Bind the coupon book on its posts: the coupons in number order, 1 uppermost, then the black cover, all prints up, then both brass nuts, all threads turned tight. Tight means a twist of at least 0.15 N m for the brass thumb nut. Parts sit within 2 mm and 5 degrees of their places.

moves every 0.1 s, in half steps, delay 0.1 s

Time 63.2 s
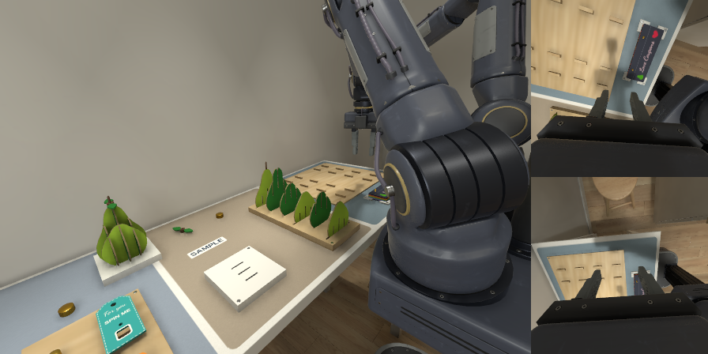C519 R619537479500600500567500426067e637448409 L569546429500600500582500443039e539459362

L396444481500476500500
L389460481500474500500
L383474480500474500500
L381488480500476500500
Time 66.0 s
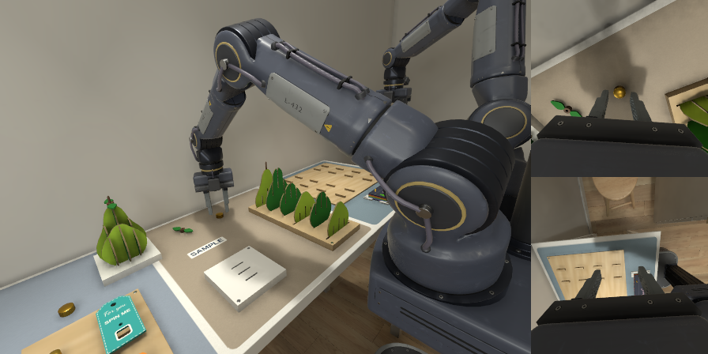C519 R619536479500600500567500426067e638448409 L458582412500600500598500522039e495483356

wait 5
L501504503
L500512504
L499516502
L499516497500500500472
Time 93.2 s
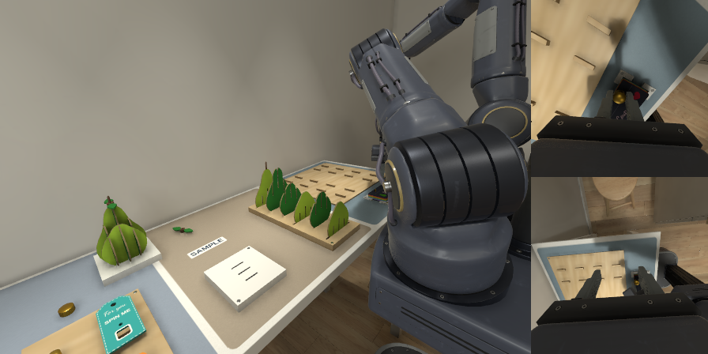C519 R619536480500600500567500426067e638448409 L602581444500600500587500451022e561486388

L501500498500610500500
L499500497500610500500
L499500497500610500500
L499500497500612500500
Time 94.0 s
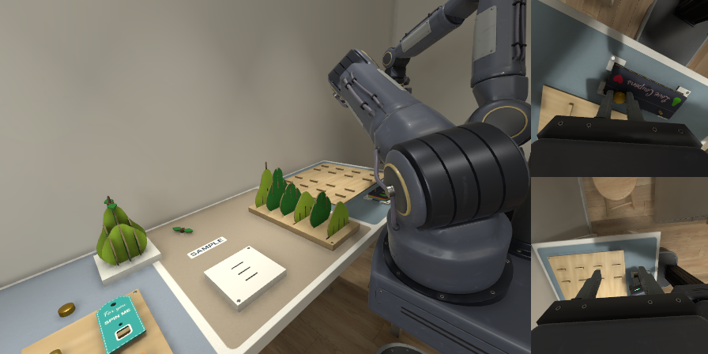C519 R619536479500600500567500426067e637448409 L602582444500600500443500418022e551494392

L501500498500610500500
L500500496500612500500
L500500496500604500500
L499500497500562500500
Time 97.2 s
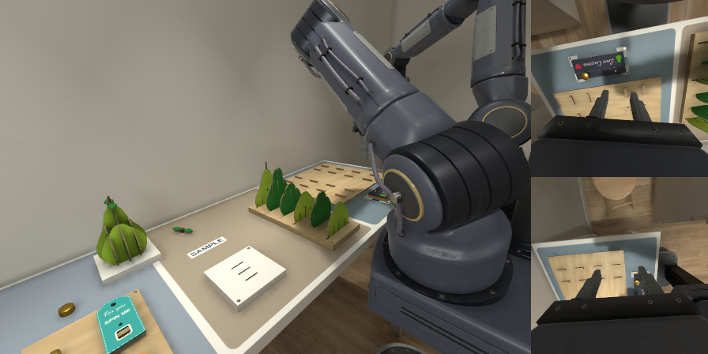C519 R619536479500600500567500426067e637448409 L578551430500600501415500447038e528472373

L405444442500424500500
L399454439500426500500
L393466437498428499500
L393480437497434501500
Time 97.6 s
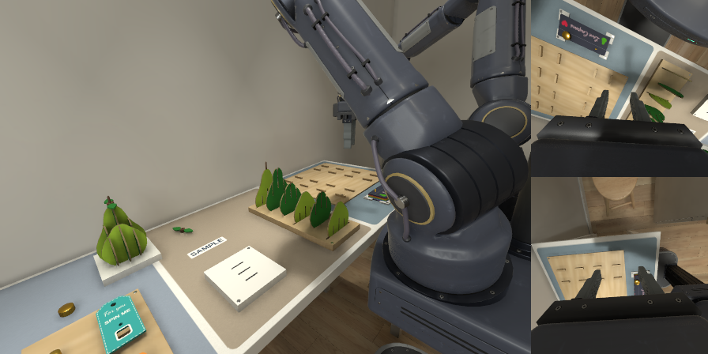C519 R619536479500600500567500426067e637448409 L554538416500600501464501407038e516459346

L393492437499440502500
L392498437500440500500
L394498435500442500500
L390498434500440500500
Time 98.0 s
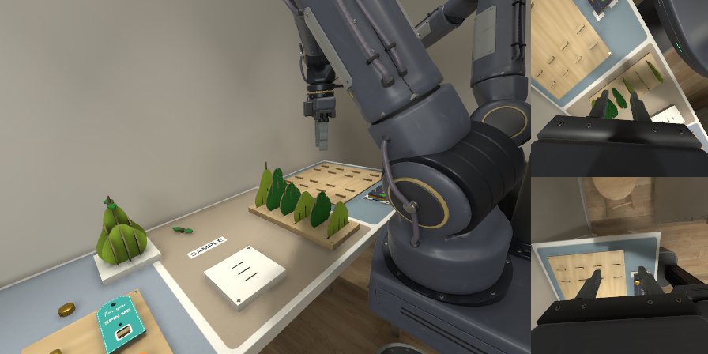C519 R619536479500600500567500426067e637448409 L533537405500600501504501400038e514455332

L392500435498440499500
L392500437497440501500
L392498437499440502500
L393498437500440500500
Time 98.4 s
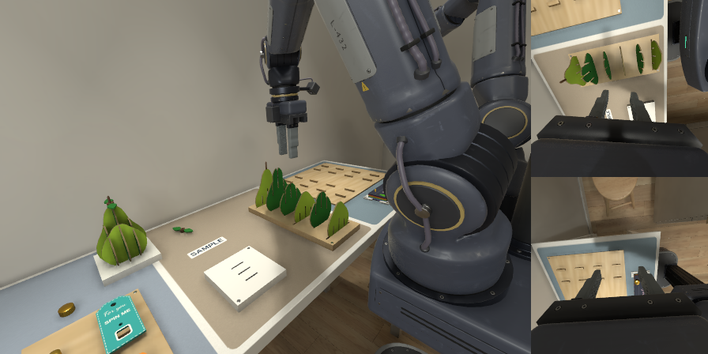C519 R619536479500600500567500426067e637448409 L509537391500600500548500413038e516452317

L392498437500440500500
L390500436499440502500
L393500437499442502500
L393498437500442500500
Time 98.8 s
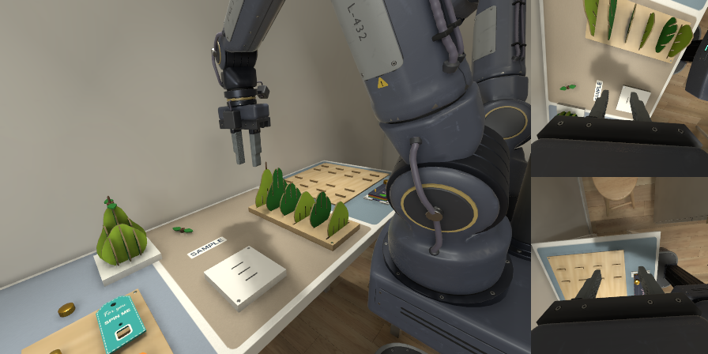C519 R619536479500600500567500426067e637448409 L485537377500600500582500443038e516452310

L394498435500440500500
L392500435499440502500
L395500438499440502500
L393498437500440500500
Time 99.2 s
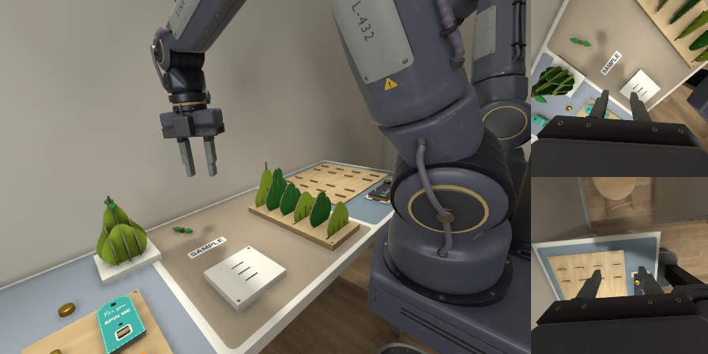C519 R619536479500600500567500426067e637448409 L461537363500600500599500485038e513454309

L392500437500440500500
L392500437499440502500
L393500437499440502500
L393498437500440500500
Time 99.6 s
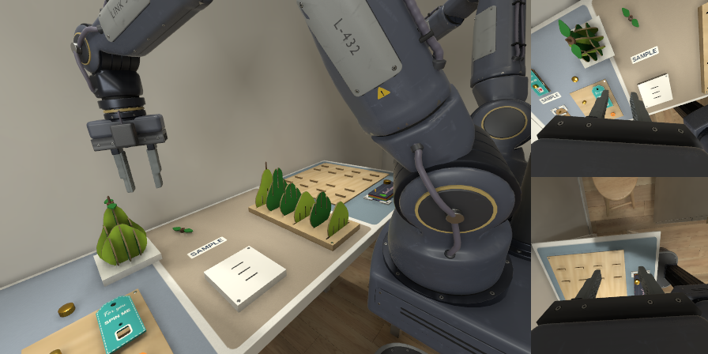C519 R619536479500600500567500426067e637448409 L437537350500600500595500531038e504459312

L395502438500440500500
L395508438499438502500
L406532444499444502500
L423564455499458502500
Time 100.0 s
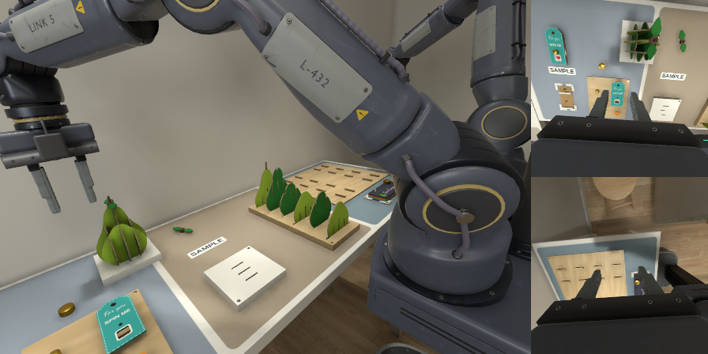C519 R619536479500600500567500426067e637448409 L414538336501600500570499571038e489473316

L448594469499474502500
L475610486501490503500
L494612498
L502610501499500502500
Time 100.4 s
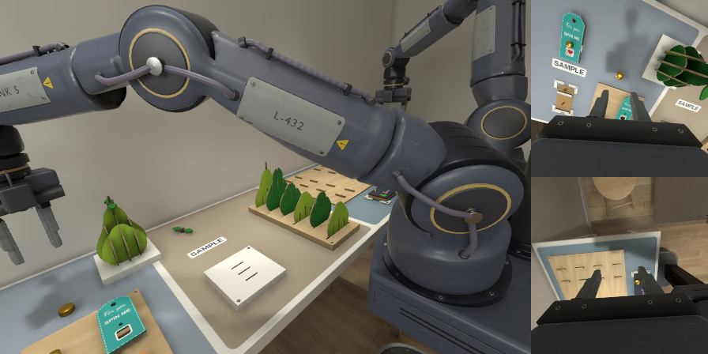C519 R619536479500600500567500426067e638448409 L402560329501600500553499585038e478491317

L502588501
L503566499
L503542499
L503532499
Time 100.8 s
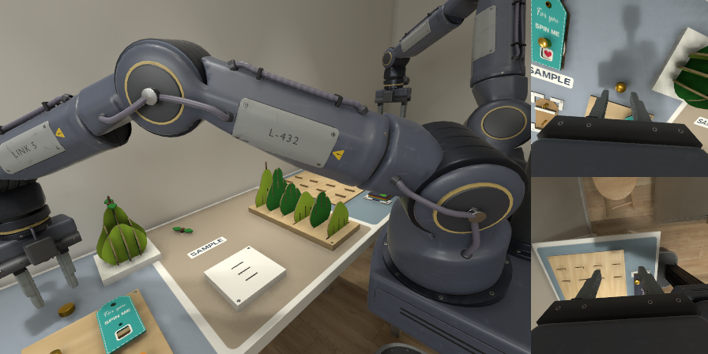C519 R619536479500600500567500426067e638448409 L402577329500600500553500585038e476495317

L502520501
L502508501
hold
L501498498
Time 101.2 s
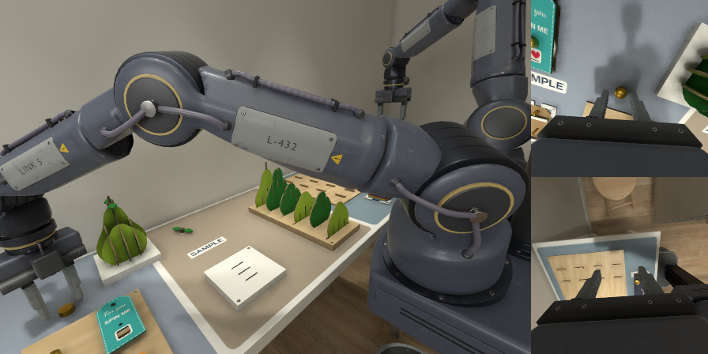C519 R619536479500600500567500426067e638448409 L402582329500600500553500585038e475498317

hold
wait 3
L504498501
L506496502
hold
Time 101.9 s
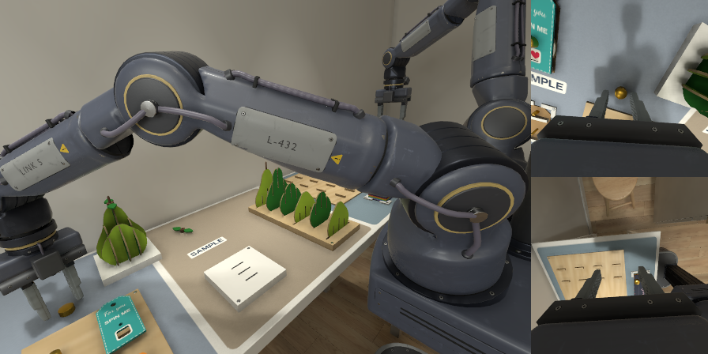C519 R619536479500600500567500426067e638448409 L402582329500600500553500585038e475497317

hold
hold
L502500501500514500500
L502498501500528500500
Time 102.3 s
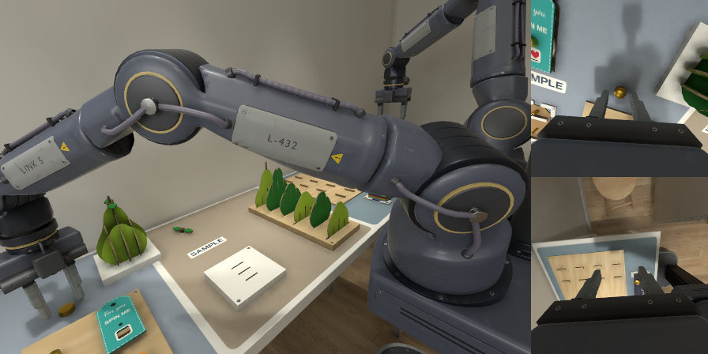C519 R619536479500600500567500426067e638448409 L402582329500600500554500584038e475497317

L502498501500534500500
L502498501502536501500
L503498499500536500500
L501498498500536500500
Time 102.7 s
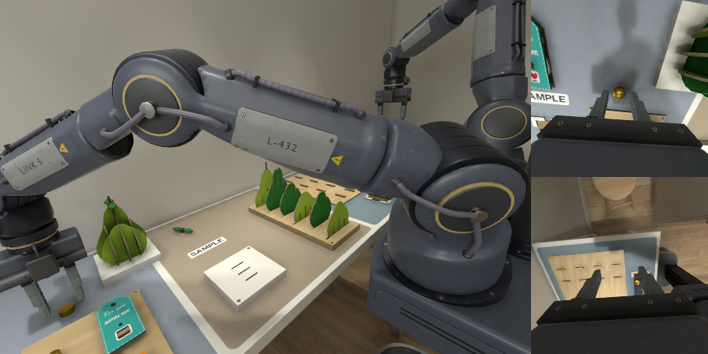C519 R619536479500600500567500426067e638448409 L402582329500600500574500567038e475497317

L502498501500536500500
L503498499500536500500
L502498501500536500500
L502498501499536502500e496504488
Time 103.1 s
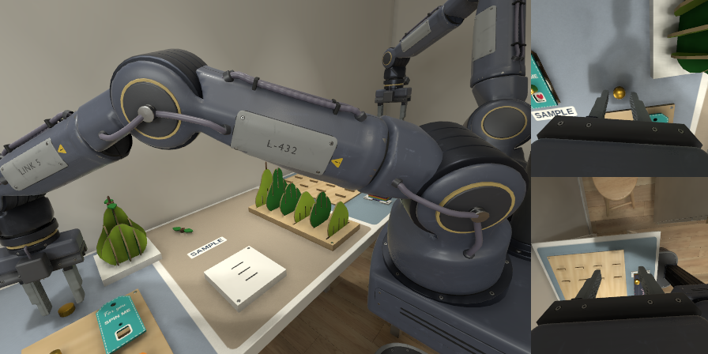C519 R619536479500600500567500426067e638448409 L402582329500600500590500544038e475498316

L502498501500534500500
L503496499502530501500
L502498501500518500500
L502498501
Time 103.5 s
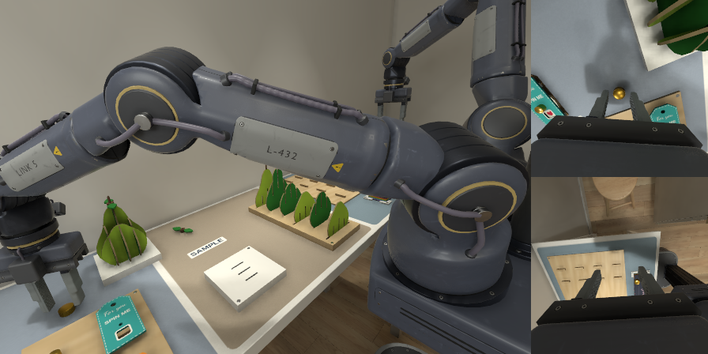C519 R619536479500600500567500426067e638448409 L402582330500600500598500522038e474498313

hold
hold
L503504499
L503512499
L503516499
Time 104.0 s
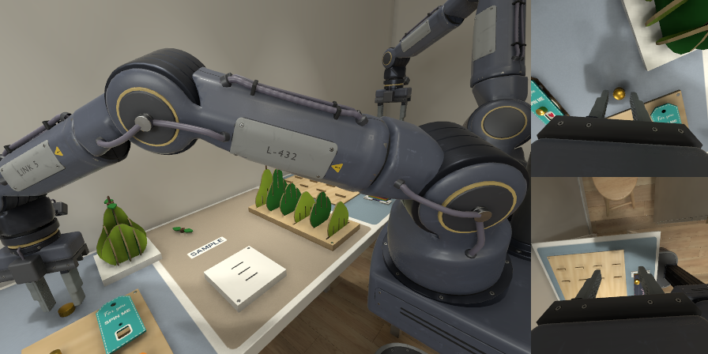C519 R619536479500600500567500426067e637448409 L402583330500600500598500521038e474499314

L500514500502500501472
hold
L503500499
hold
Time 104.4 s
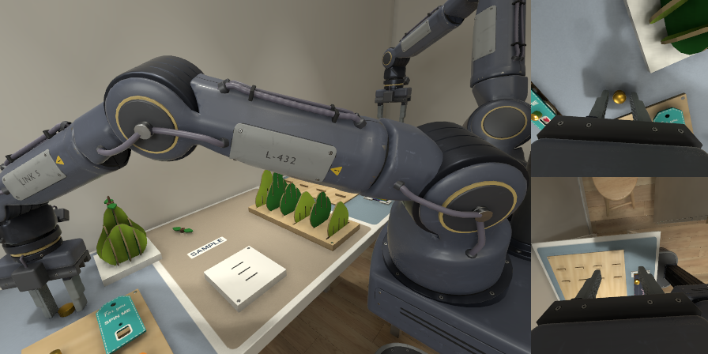C519 R619536479500600500567500426067e637448409 L402586330500600501598500521038e474500314

hold
hold
L502496501
L502484501
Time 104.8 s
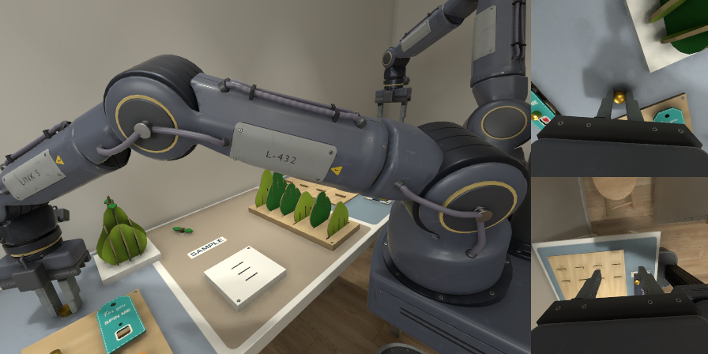C519 R619536479500600500567500426067e638448409 L402586330500600501598500521022e474500313

L503468499
L503440499
L502412501
L502390501
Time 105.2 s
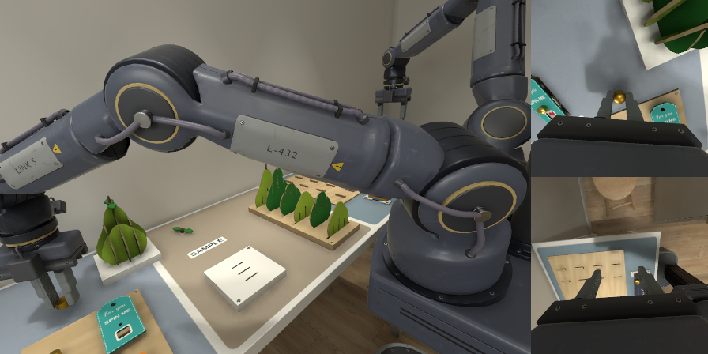C519 R619536479501600500567500426067e638448409 L402579330500600501598500521022e475497313

L503380499
L508376501
L519382507498498499500
L543396521500486500500
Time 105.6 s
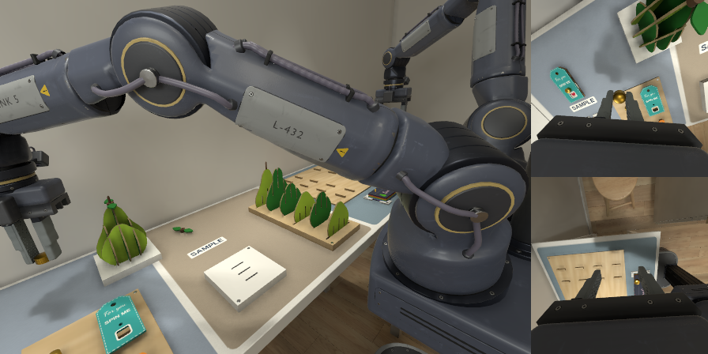C519 R619536479500600500567500426067e638448409 L402554330500600501598500521022e479488314

L572422536500474500500
L596452550500464500500
L605482556500460500500
L609496555501460498500
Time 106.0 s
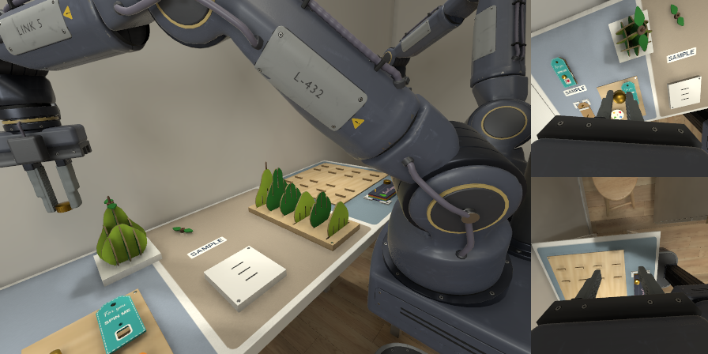C519 R619536479500600500567500426067e637448409 L419537339499600500591501541022e495467313

L611498556501462498500
L611498558501462498500
L609498557501460498500
L609500555501460498500
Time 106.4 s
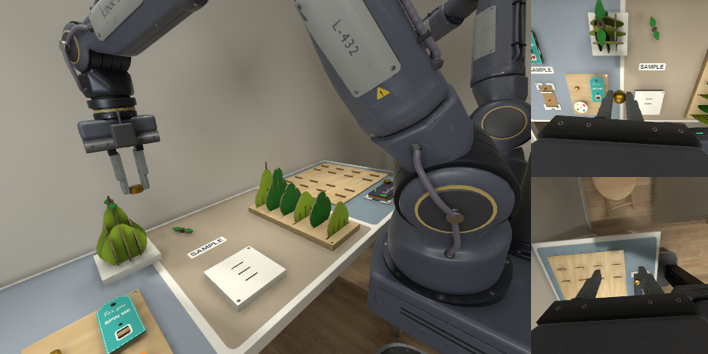C519 R619536479501600500567500426067e637448409 L440536351499600500577500563022e506458312

L611500558501460498500
L611498558500460500500
L609498557500460500500
L609498557501460498500
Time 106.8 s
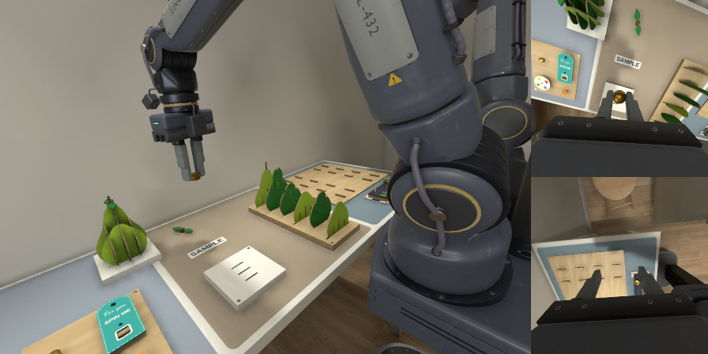C519 R619536479500600500567500426067e637448409 L464537363499600500555500583022e516452310

L611498558501460498500
L608498555501460498500
L606500554501460498500
L609500557500460500500
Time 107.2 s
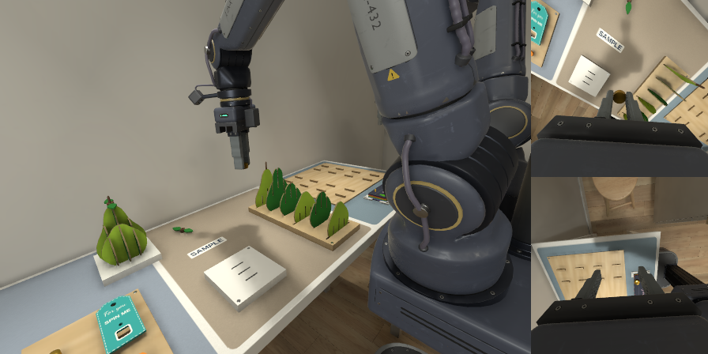C519 R619536479500600500567500426067e637448409 L488536376500600500528500596022e521450311

L609498557500460500500
L607498556503462499500
L609498555503460499500
L608498555501460498500
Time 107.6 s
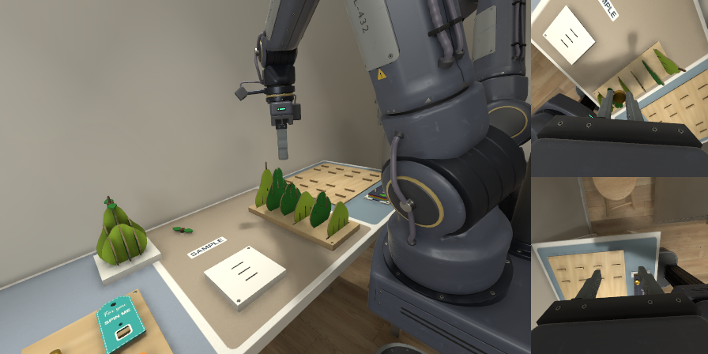C519 R619536479500600500567500426067e637448409 L512536389500600500499500600022e523449317

L605498556501460498500
L609500557500460500500
L607500556500460500500
L608504555503460499500
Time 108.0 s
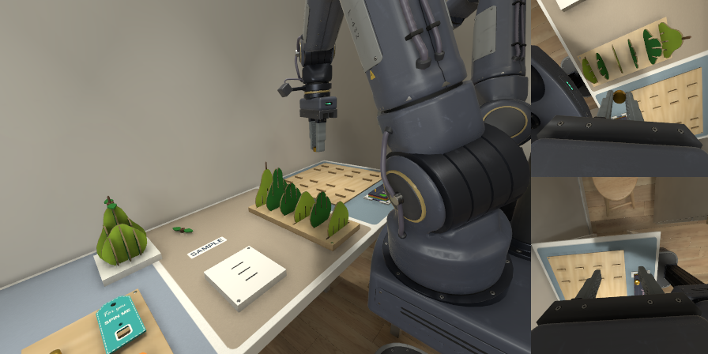C519 R619536479500600500567500426067e637448409 L535536402500600500469500595022e528449330

L604514553503460499500
L600534552500468500500e541518578
L593552549500480500500
L582572543503490499500
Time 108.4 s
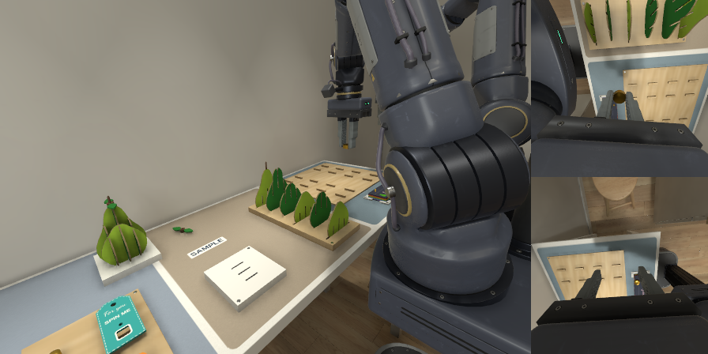C519 R619536479500600500567500426067e637448409 L561542416499600499443500582022e539452350

L574586537
L566592534
L562596533
L552582527
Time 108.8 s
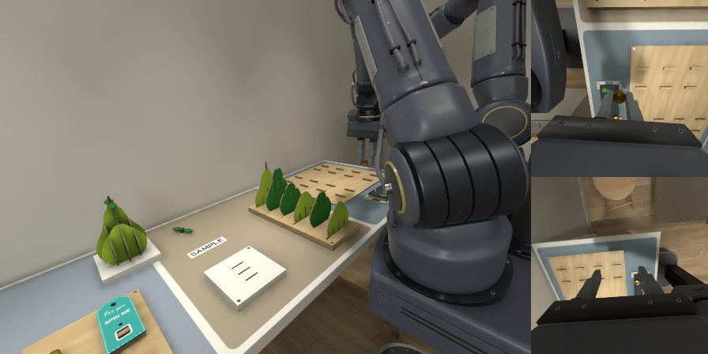C519 R619536480500600500567500426067e637448409 L577561424500600500440500580022e550461367

L543570521
L527548515
L514532508
L506520502e499514514
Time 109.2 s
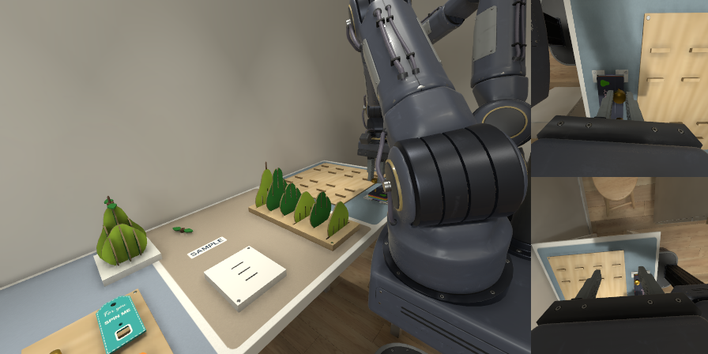C519 R619536480500600500567500426067e638448409 L585574429500600500440500580022e556467374

L503514499
L501508498
hold
hold
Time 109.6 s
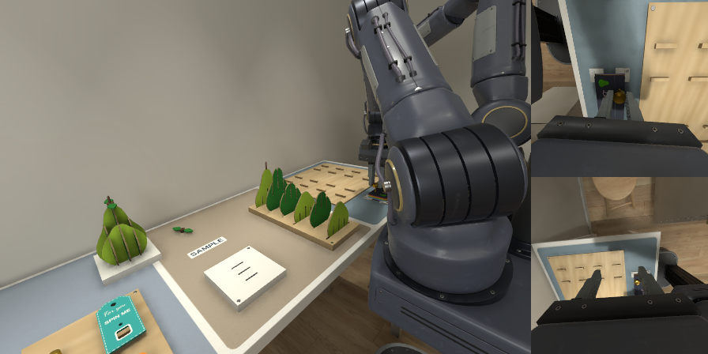C519 R619536479500600500567500426067e637448409 L586578429500600500440500580022e556470376

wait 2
L499500497
L497500497
hold
L497498497
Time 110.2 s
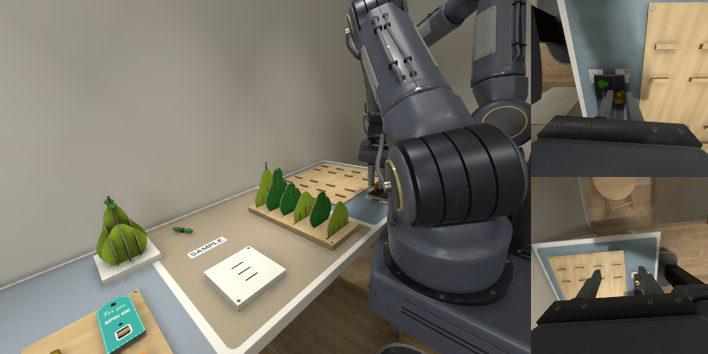C519 R619536480500600500567500426067e637448409 L586578429500600500440500580022e556470376

hold
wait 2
L500500496
L498502495
L497504497
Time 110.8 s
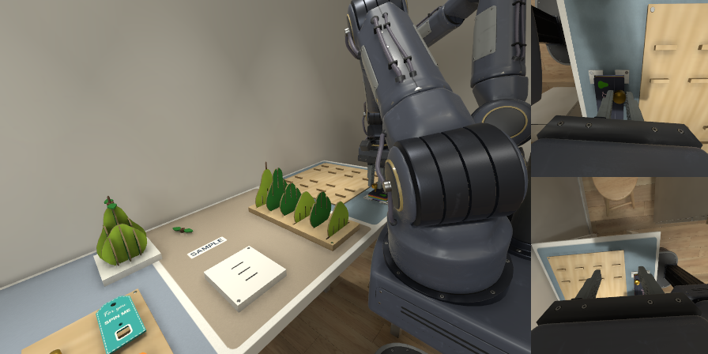C519 R619536480500600500567500426067e637448409 L585578429500600500440500580022e556470376

L499506497
L501506498
L501506498
L499506497
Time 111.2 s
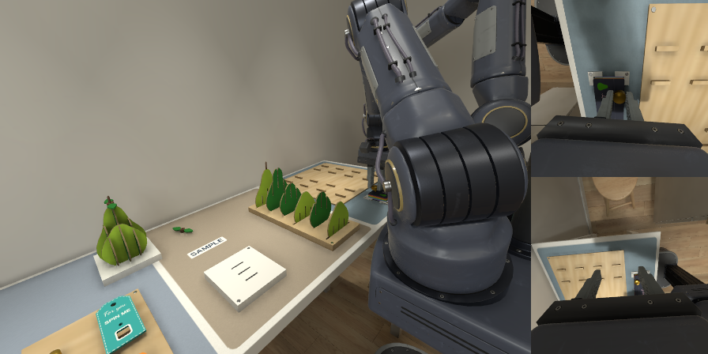C519 R619536479500600500567500426067e637448409 L585580429500600500440500580022e556470376

L499504497
L499502497
hold
hold
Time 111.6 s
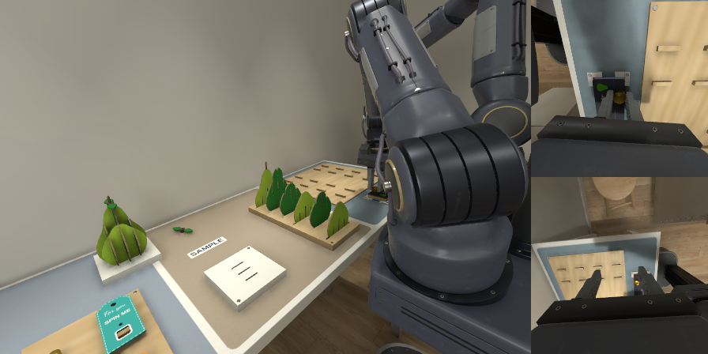C519 R619536479500600500567500426067e637448409 L585581429500600500440500580022e556471377

L499500497500546500500
L499500497500592500500
L499500497500610500500
L499500497500612500500e458520514
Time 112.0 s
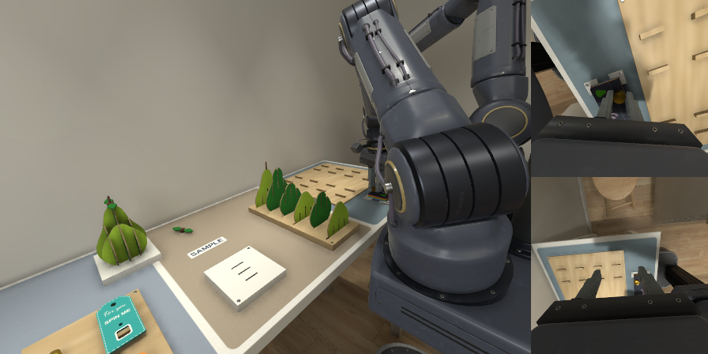C519 R619537480500600500567500426067e637448409 L585581429500600500480500598022e553472378

L500500500500612500500
L500500500500610500500
L501500498500610500500e463524513
L501500498500610500500
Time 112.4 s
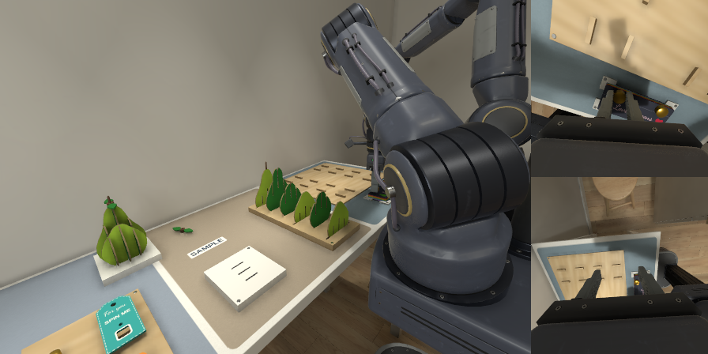C519 R619536479500600500567500426067e637448409 L585581429500600500568500573022e542477381

L501500498500608500500
L501500498500608500500
L501500498500610500500e470530512
L501500498500612500500
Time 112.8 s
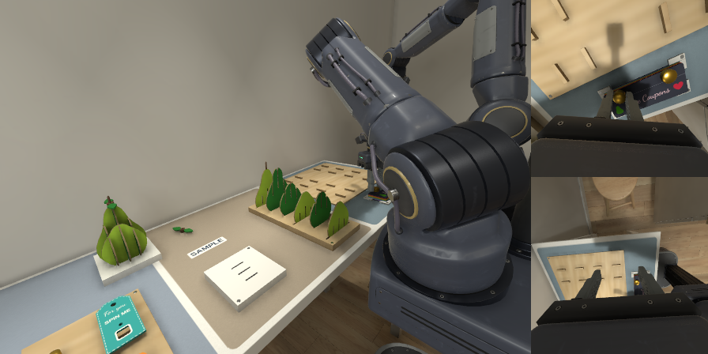C519 R619536479500600500567500426067e637448409 L585581429500600500599500510022e537480383

L501500498500612500500
L501500498500610500500
L501500498500610500500e477530510
L501500498500608500500
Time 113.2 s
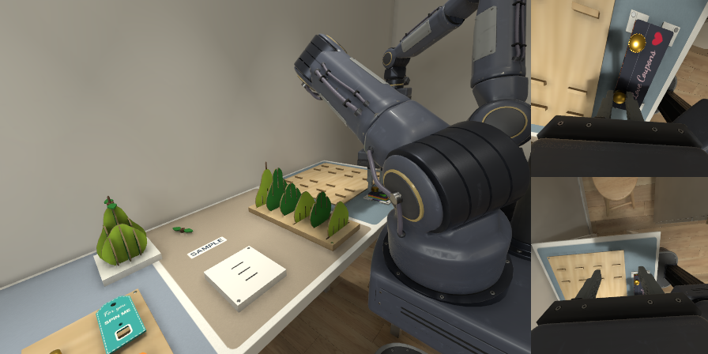C519 R619536479500600500567500426067e638448409 L586581429500600500574500432022e532486385

L501500498500608500500
L501500496500610500500e482528508
L501500496500610500500
L500500496500610500500
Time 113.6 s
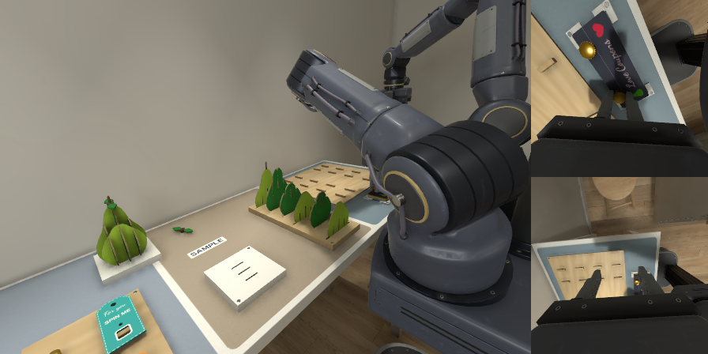C519 R619536480500600500567500426067e637448409 L586581429500600500489500401022e526493387

L500500496500608500500e483528506
L500500496500610500500
L499500497500612500500
L499500497500610500511e488526504
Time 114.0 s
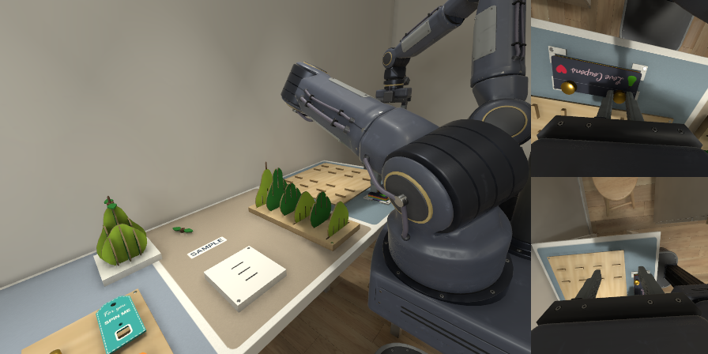C519 R619536480500600500567500426067e637448409 L586581429500600500426500433022e524497387

L499500497500608500500
L499500497500604500500
L499500497500564500500
L501500498500524500500
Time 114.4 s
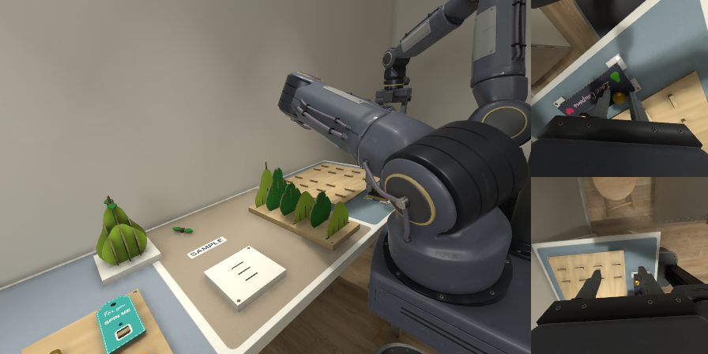C519 R619536480500600500567500426067e638448409 L585581429500600500400500503033e522502388

hold
hold
L500498496
hold
hold
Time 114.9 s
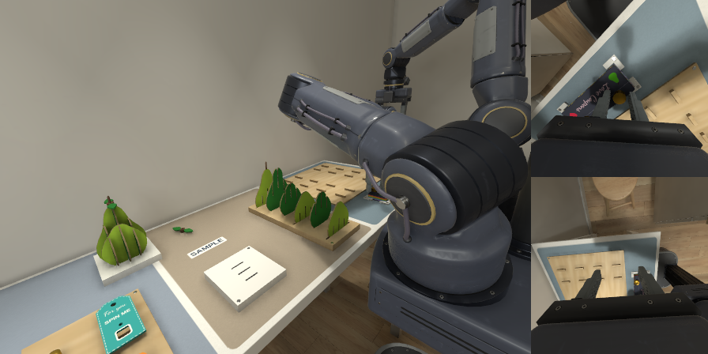C519 R619536480500600500567500426067e638448409 L585581428500600500400500507033e521502388

hold
L501498498500454500500e502498501
L501498498500408500500
L501498498500392500500
L501498498500394500500e508482497
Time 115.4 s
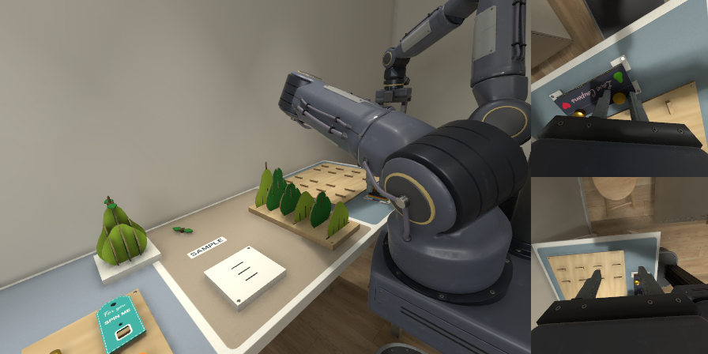C519 R619536480500600500567500426067e637448409 L586581429500600500407500464033e523499388

L499498497500394500500
L499498497502394501500
L499498497502392501500e513476494
L499498497500392500500
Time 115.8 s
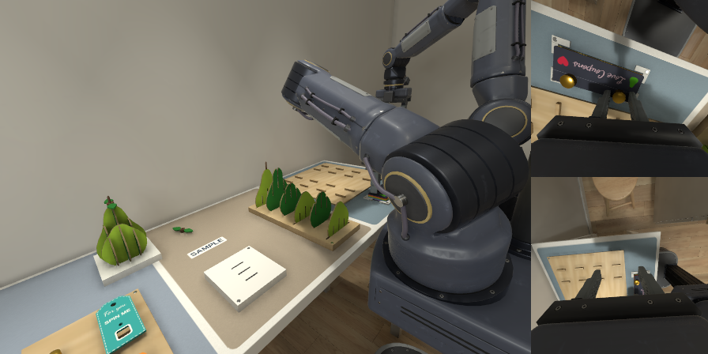C519 R619536480500600500567500426067e637448409 L585581429500600500453500412033e525495387

L501498498500392500500
L501498498500392500500e515480495
L501498498501392498500
L499500497500392500500
